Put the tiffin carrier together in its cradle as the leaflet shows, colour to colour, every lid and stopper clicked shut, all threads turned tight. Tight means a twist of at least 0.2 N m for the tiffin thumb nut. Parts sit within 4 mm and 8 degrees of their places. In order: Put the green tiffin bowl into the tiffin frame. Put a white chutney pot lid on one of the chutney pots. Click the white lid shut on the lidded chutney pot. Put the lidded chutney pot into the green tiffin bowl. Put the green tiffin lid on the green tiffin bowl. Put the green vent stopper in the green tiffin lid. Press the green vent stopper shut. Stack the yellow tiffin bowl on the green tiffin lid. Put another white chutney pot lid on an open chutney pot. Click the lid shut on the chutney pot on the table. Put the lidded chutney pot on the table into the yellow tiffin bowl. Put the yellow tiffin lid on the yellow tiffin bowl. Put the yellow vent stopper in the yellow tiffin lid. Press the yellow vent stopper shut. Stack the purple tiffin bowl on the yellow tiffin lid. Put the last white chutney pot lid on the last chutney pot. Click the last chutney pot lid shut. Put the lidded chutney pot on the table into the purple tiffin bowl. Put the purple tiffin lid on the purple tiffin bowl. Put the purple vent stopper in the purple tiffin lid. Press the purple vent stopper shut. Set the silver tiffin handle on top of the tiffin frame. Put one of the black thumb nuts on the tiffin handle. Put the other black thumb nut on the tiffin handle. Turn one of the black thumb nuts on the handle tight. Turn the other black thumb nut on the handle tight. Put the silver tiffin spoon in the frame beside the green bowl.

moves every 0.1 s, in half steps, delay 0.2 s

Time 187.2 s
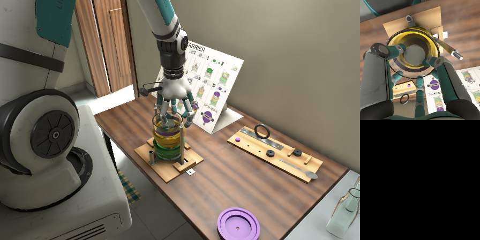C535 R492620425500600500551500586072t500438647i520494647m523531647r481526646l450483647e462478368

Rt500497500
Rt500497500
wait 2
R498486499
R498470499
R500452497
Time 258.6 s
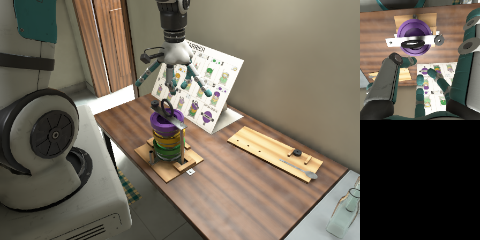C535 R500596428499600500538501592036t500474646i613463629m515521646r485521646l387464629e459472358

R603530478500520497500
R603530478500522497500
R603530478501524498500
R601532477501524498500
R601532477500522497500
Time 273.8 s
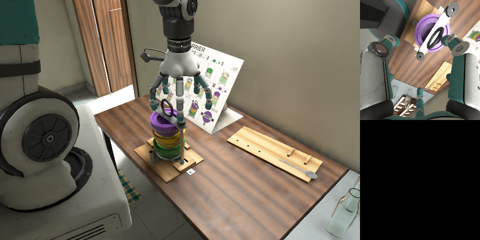C535 R497592405500600499590500544133t500426647i571477646m544561646r456561647l429477647e451466341

R498498499500402500500t500505500i489504500m493490500r506491500l511504500
R500498497500402500500t500507500i488504500m493491500r506491500l511504500
R500500497500402500500t500508500i489504500m493490500r507491500l511504500
R500500497500402500500t500508500i488504500m493490500r507491500l511504500
R500498497500402500500t500508500i489504500m493490500r507491500l511504500
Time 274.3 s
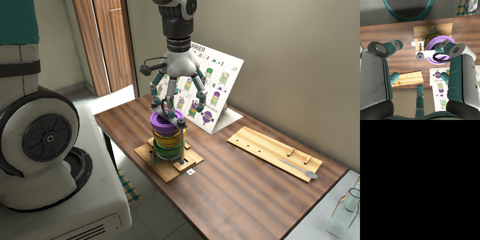C535 R497592405500600499510501600103t500436647i554483646m533546647r466547647l446483647e451466341

R500498497500402500500t500508500i489504500m493490500r507490500l512503500
R500498497500402500500t500509500i489504500m493490500r507490500l512503500
R500498497500400500500t500510500i489503500m493490500r507490500l512503500
R500498497500400500500t500511500i489503500m493490500r507490500l511504500
R498498499500402500500t500511500i489503500m493490500r507490500l511504500
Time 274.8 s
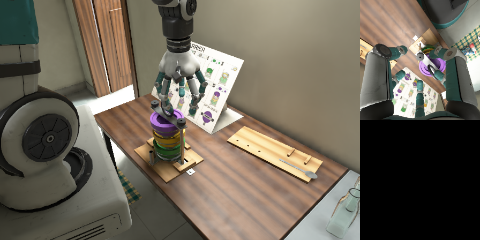C535 R497592405500600500433501574075t500447647i540487647m524533647r475535647l460487647e451466340

R498498499500402500500t500511500i489504500m493490500r507490500l512504500
R500498497500402500500t500511500i489504500m493490500r507490500l512504500
R500500497500402500500t500511500i488504500m492490500r507490500l512504500
R500500497500402500500t500511500i488504500m492490500r508490500l512504500
R498498499500402500500t500512499i488504499m492490499r508490499l512504499
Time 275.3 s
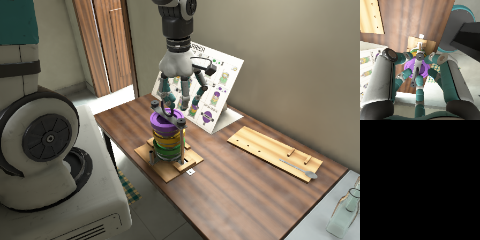C535 R497592405500600500400500491041t500464647i524492647m514519647r485521647l476492647e451466341

R498498499502408501500t500512499i489503499m496495499r506492499l506502499
R500498497502442501500t500512500i494502499m496495499l506502499
R500498497500480500500t500511501i496501500r503496500l504501500
R500498497t500511500i498501500r502497500
Rt500502498i494502497m496494497r504494497l506502497
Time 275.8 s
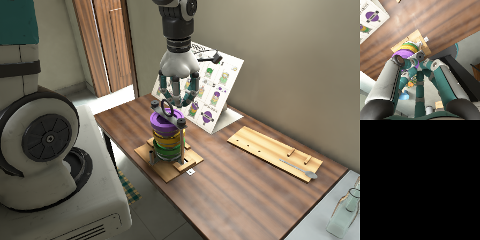C535 R497592405500600500425500434011t500484647i512496647m507510647r492510647l488496647e451466340

Rt500502500i499501500m499499500r501498500l502501500
Rt500502500m500499500r501499500l501501500
Rt500505499i496502498m497496497r504496497l505502497
Rt500502500i499501500m499499500r501499499l501501500
Rt500502499i498501499m498498499r501498498l502501499
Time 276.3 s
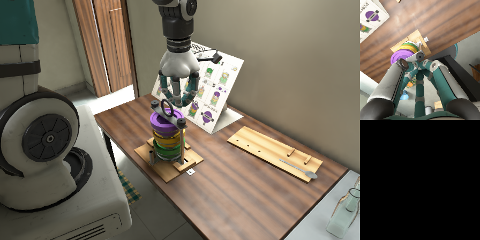C535 R497592405500600500425500434007t500487647i510496647m507509647r494509647l490496647e451466341

Rt500502500i500501500m499500500r500499500l500501500
Rm499499499r501499499
Rl501500499
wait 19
R500518497
R500538497
R500552497
R498554499
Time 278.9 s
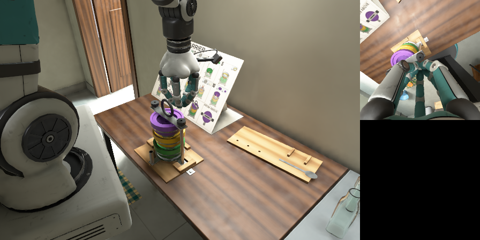C535 R497597405500600500425500434008t500488648i511497647m507510647r493510647l489496647e453466343

R498544499
R500528497
hold
R500506497
R500506497i499500500
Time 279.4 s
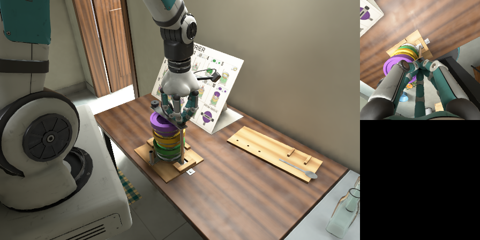C535 R497606405500600500425500434008t500488648i511497647m507510647r493510647l489496647e457468349

hold
Rr502498500
Rr502498499
R500506497500506500500r502497499
R500506497500544500500i499500499
R500506497500584500500
R500506497500602500500i498501499
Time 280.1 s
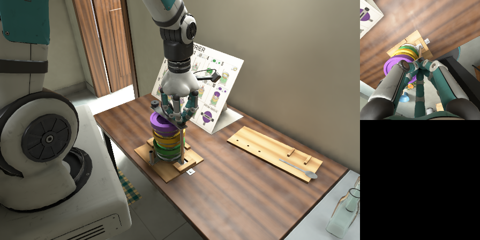C535 R497606405500600500412500452007t500488648i511496647m507509647r493509647l489496647e457468349

R501506496500606500500i499501500r502497499
R501506496500608500500
R500506497500608500500
R498506496500606500500
R498506496500606500500i499501499r502497498
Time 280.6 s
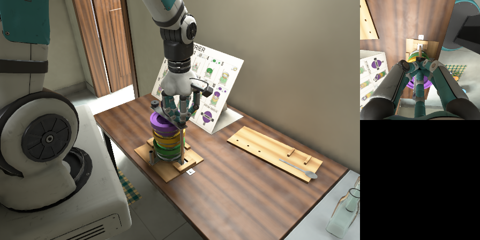C535 R497606405500600500411500546007t500487648i511496647m507509647r494509647l489496647e457468349

R498506496500608500500
R498506496500608500500i499502499r502497498
R498506496499606502500r501498499
R498506496499606502500r500499500
R498506496500608500500i499501500
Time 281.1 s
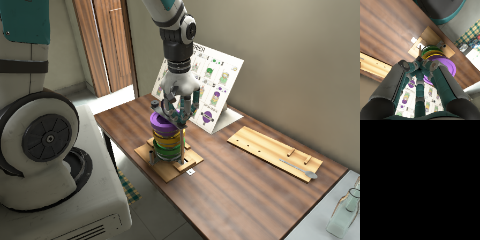C535 R497606405500600500490500599007t500487648i511496647m507509647r494509647l489496647e457468349

R498506496500608500500
R498506496502608501500
R498506496502606501500
R498506496499606502500
R497506497499608502500l502501500
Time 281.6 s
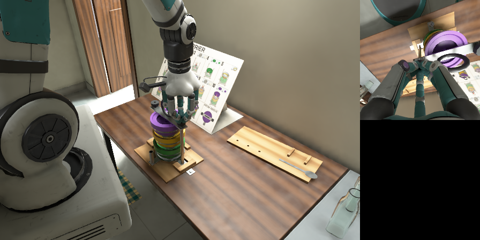C535 R497606405501600500571499570007t500487648i510496647m507509647r493509647l489496647e456468349

R497506497502608501500
R498506496502606501500
R500506497500606500500r501499499l502500499
R498506499500608500500
R498506499502608501500
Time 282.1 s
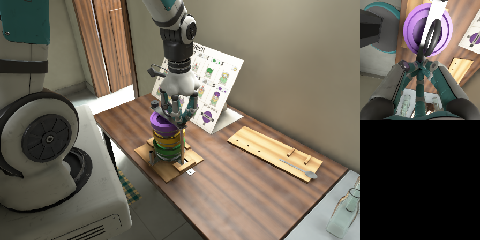C535 R497606405501600500598499479008t500488648i511496647m507510647r494509647l489497647e457468349

R500506497502608501500l503499499
R500506497500608500500
R498506499500606500500
R498504499502606501500l504499499
R500504497502608501500l503499499
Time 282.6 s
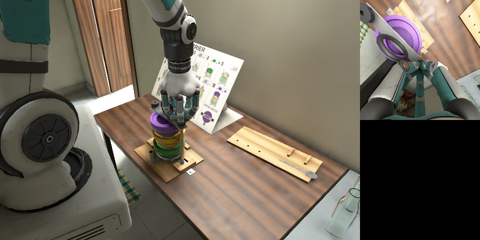C535 R497606405500600500536499407008t500488648i511497647m507510647r494510647l489497647e457469349

R498504496500608500500l501500500
R498504496500580500500
R498504496500536500500
hold
hold
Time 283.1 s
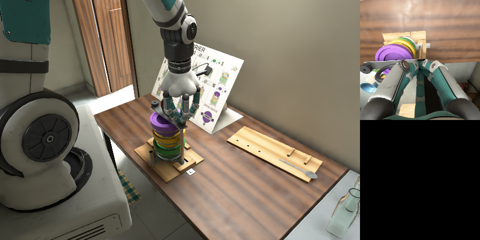C535 R497606405500600500462500407008t500488648i511496647m507509647r494510647l490497647e457468349

R498498496
R498494496500494500500
R500494497500458500500
R500494497500416500500
R500496497500398500500
R498498499500396500500
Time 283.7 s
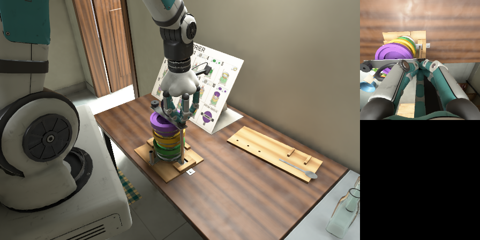C535 R497605405500600500483500401008t500488648i511496647m507510647r493510647l489496647e456468348

R498500499500394500500
R500498497500394500500
R500498497500394500500
R500498497500394500500
R500500497500394500500
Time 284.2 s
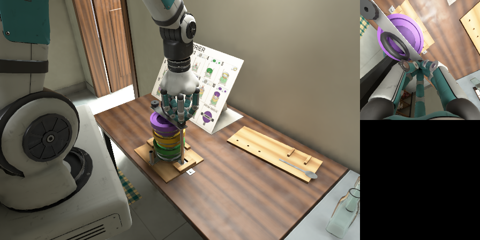C535 R497605405500600500579500439008t500488648i511496647m507510647r493510647l489496647e456468348

R500498497500396500500
R500498497500396500500
R500498497500394500500
R500500497500394500500
R500498497500394500500
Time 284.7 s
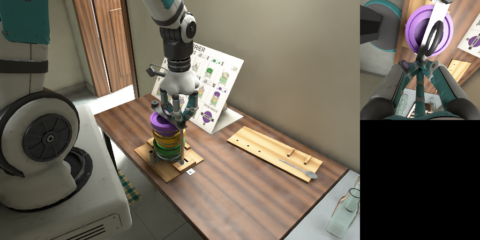C535 R497605405500600500594500533008t500488648i511496647m507510647r493510647l489496647e456468348

R500498497500394500500
R498498499500394500500
R498500499500394500500
R500498497500394500500
R500498497500396500500
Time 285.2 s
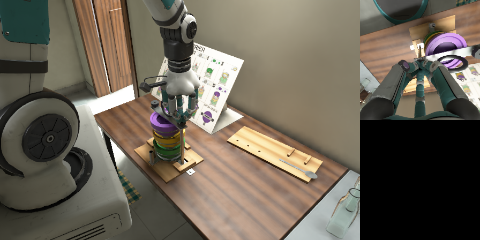C535 R497605405500600500533500594008t500488648i511496647m507510647r493510647l489496647e456468348

R500498497500396500500
R500500497500394500500
R500498497500394500500
R498498499501394498500
R498498499501394498500
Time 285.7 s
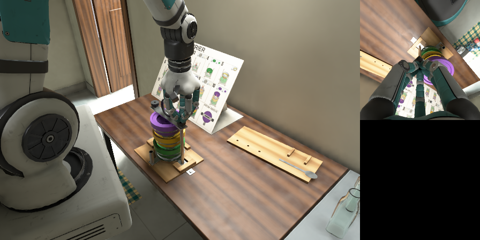C535 R497605405499600500432500573008t500488648i511496647m507510647r493510647l489496647e456468348

R498498496500394500500
R500498497500394500500
R500498497500396500500
R500498497500396500500
R500500497500394500500
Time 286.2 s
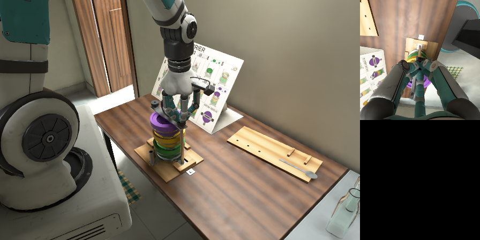C535 R497605405500600500401500483008t500488648i511496647m507510647r493510647l489496648e456468348

R500504497501422498500
R498510499501464498500
R500510497500518500500
R500508497500570500500
R500508497500600500500
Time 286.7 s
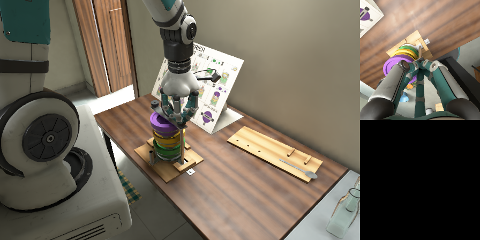C535 R497606405500600500424500435008t500488648i511496647m507510647r493510647l490497647e457468349

R500508497502608501500
R500508497502608501500
R500508497500608500500
R498506499499608502500
R498506499499608502500
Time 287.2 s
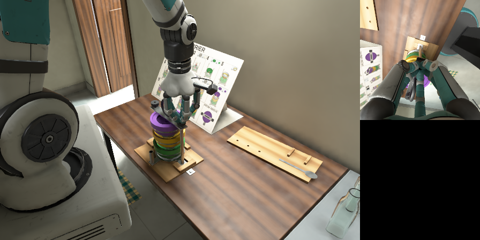C535 R497606405500600500402500519008t500488648i511496647m507509647r494510647l489497647e457468349

R500506497500610500500
R498506496500610500500
R498506496500608500500
R498506496500608500500
R498506496502608501500
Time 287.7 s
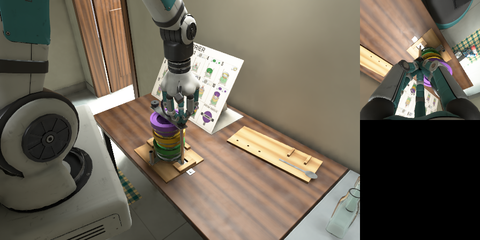C535 R497606405500600500463500593008t500488648i510496647m507509647r494510647l490497647e457469349

R498506496502608501500
R498506496500608500500
R498506499500608500500
R498506499502608501500l501500499
R500506497502608501500
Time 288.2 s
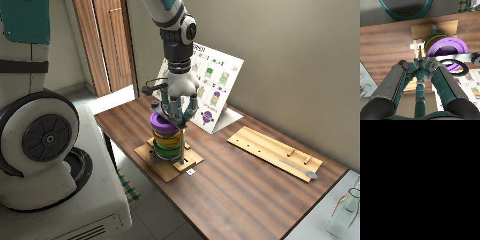C535 R497606405501600500557500582008t500488648i510496647m507509647r493510647l489497647e457468349

R500506497502610501500
R498506499502610501500
R497506497500608500500
R498506496499608502500l501500500
R498506496502608501500
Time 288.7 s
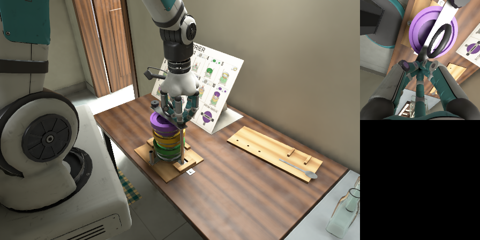C535 R497606405501600500600499497008t500488648i510496647m507509647r493510647l489497647e457469349

R498506496502608501500r501497500
R498506496500608500500r501497499
R500506497500608500500
R498506499502608501500
R500506497502610501500r500497499
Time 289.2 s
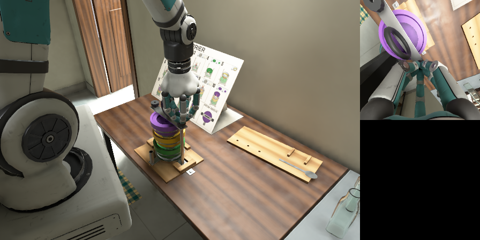C535 R497606405501600500544499410008t500488648i510496647m507509647r494510647l489497647e457469349

R500506497500610500500
R498506496500596500500r500496499
R497506497500556500500
Rr500497499
hold
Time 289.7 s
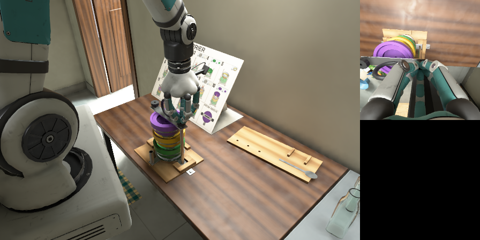C535 R497606405500600500463500407007t500488648i511496647m508509647r494509647l489496647e457469349

hold
R500500497
R500494497502494501500r500499499
R500494497502458501500
R498494496500418500500
R498496496500398500500
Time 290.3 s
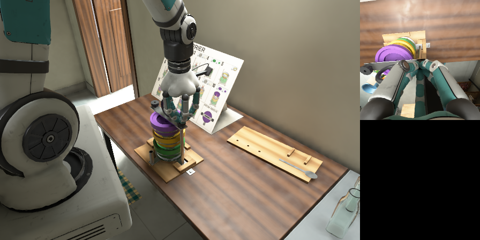C535 R497606405500600500468500405008t500488648i511496647m507510647r493509647l489496647e456468348

R500498497500394500500
R500500497500396500500
R500500497500396500500
R500498497500394500500
R500498497500394500500
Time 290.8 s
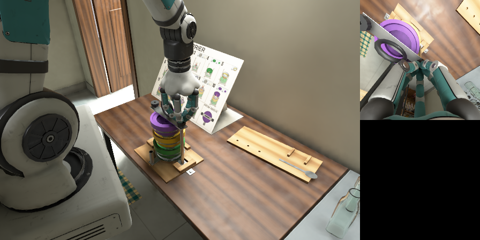C535 R497605405500600500558500418008t500488648i511496647m507510647r493510647l489496647e456468348

R498498499500394500500
R498498499500394500500
R500498497500394500500
R500498497500394500500
R500500497500396500500
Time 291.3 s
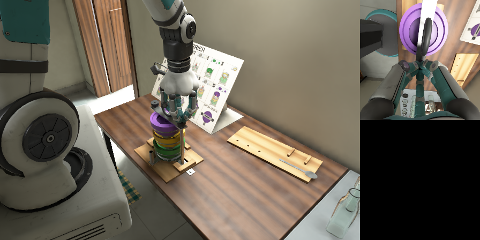C535 R497605405500600500600500504008t500488648i511496647m507510647r493510647l489496647e456468348

R500500497500396500500
R500498497500394500500
R500498497500394500500
R500498497500394500500
R500498497500394500500
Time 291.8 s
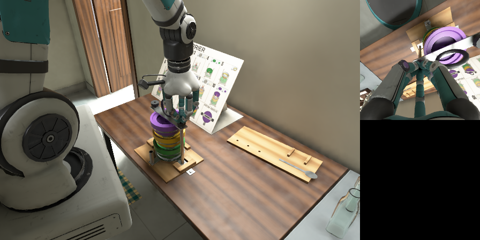C535 R497605405500600500551500586008t500488648i511496647m507510647r493510647l489496647e456468348

R498498499500394500500
R498498499500396500500
R500500497500396500500
R500500497500394500500
R500498497500394500500
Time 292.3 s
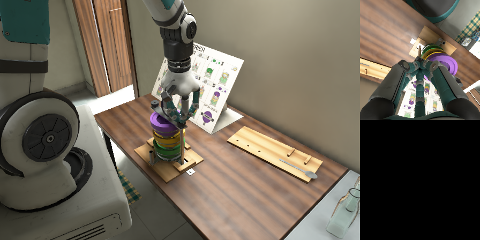C535 R497605405500600500456500590008t500488648i511496647m507510647r493510647l489496647e456468348

R500498497500394500500
R500498497501394498500
R498498499501394498500
R498498499500394500500
R500498497500396500500
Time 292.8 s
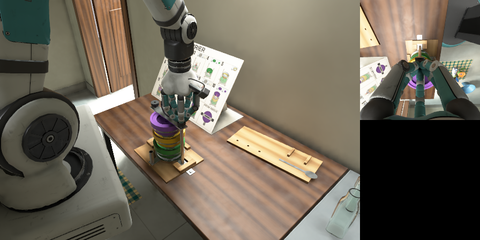C535 R497605405500600500401500512008t500488648i511496647m507510647r493510647l489496647e456468348

R500498497500396500500
R500502497500422500500
R500510497500464500500
R500510497500520500500
R500508497500570500500r501499500
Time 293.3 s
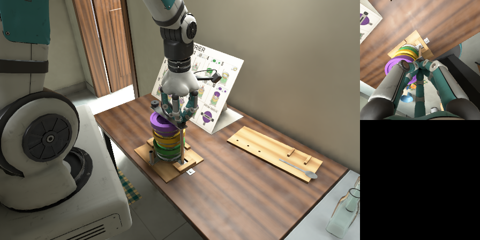C535 R497606405500600500425500434008t500488648i511497647m507510647r493510647l489497647e457469349

R500508497500598500500
R500508497500606500500
R500508497500608500500
R500508497500608500500
R500506497500608500500r501498499
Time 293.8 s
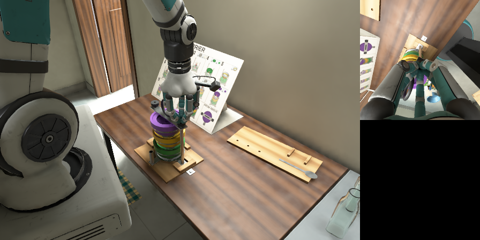C535 R497606405500600500400500500008t500488648i511496647m507509647r493510647l489497647e457469349

R498506496500608500500
R498506496500610500500i498501499
R500506497500610500500r500499500
R500506497500608500500i498502499
R500506497500608500500
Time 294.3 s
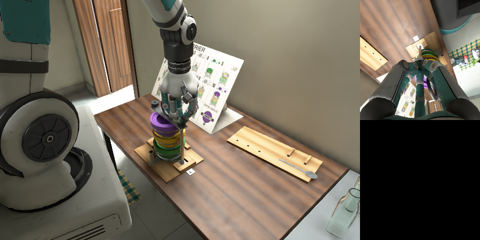C535 R497606405500600500454500589008t500488648i511496647m507509647r493509647l489497647e457469349

R498506496502608501500i499501500
R497506497502608501500
R498506499500608500500
R498506499499608502500
R500506497502608501500l502500499
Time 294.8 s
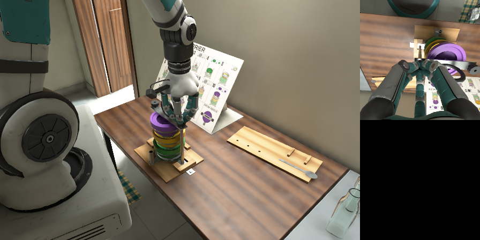C535 R497606405501600500549500587008t500488648i510496647m507510647r493509647l489497647e457469349

R500506497502608501500r501499499
R500506497500608500500
R500506497500608500500l501500499
R500506497500608500500
R498506496502608501500
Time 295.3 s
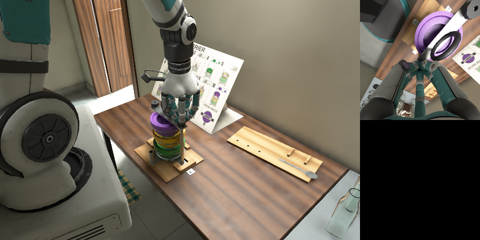C535 R497606405501600500600499507008t500487648i510496647m507510647r493510647l489496647e457469349

R498506496502608501500
R498506496500610500500
R500506497499610502500
R500506497499608502500
R498506496500608500500
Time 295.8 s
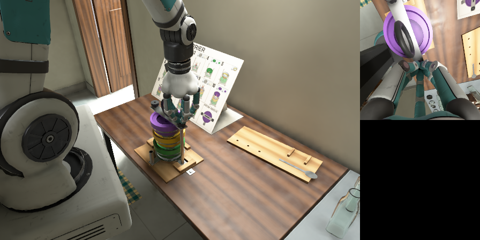C535 R497606405500600500568500426008t500487648i510496647m507510647r493510647l489496647e457469349

R498506496500608500500
R498506496502608501500
R498506496502596501500m498498499
R497506497500556500500
hold
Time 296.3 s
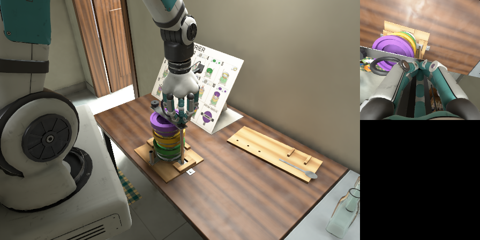C535 R497606405500600500470500405008t500487648i510496647m507509647r493509647l489496647e457469349

Rl501501500
Ri500501499m497497499
R498504496
R498498496
R498494496500490500500
R500494497500450500500i499501500m499499499
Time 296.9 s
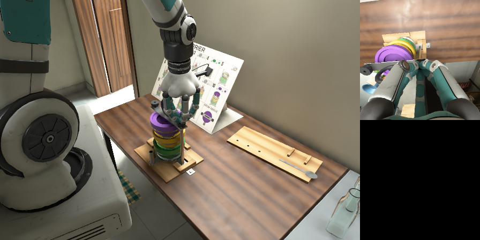C535 R497606405500600500463500407007t500488648i511496647m506509647r493509647l489496647e457469349

R500496497500412500500
R500498497500398500500
R500498497500394500500
R500498497500394500500m499499499
R500498497500394500500
